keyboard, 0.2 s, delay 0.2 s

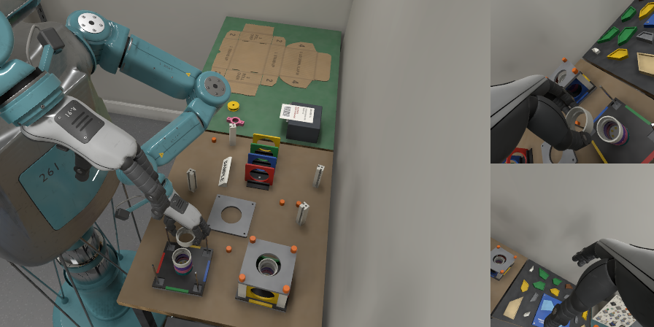R -147 405 298, 0 100 0, 92 0 -38, 96, tips 15 -12 123, 21 106 124, 4 106 125. L -116 845 483, 0 100 0, -95 0 30, 41, tips 15 -15 124, 21 -71 125, 4 -71 126. Base. Camera 997, 2 76 65, 100 -3 0

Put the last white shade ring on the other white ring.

L> a2 s2 x15
